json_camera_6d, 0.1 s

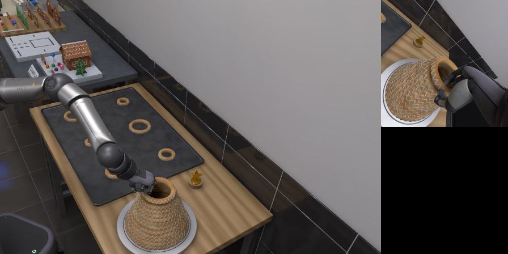R -148 210 1118, -8 80 60, 98 -3 18, 5, tips 15 27 90, 15 49 92, 6 38 53, -9 36 47. Base. Camera 1022, 9 -80 -60
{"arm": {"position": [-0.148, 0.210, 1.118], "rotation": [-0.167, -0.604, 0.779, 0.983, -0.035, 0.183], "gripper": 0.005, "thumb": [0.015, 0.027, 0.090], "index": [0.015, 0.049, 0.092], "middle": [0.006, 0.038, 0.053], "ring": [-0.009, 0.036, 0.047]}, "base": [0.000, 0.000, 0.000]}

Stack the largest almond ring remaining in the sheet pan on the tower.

{"arm": {"position": [-0.150, 0.214, 1.122], "rotation": [-0.166, -0.604, 0.779, 0.983, -0.035, 0.182], "gripper": 0.000, "thumb": [0.015, 0.035, 0.086], "index": [0.017, 0.039, 0.086], "middle": [0.006, 0.038, 0.053], "ring": [-0.009, 0.036, 0.047]}, "base": [0.000, 0.000, 0.000]}
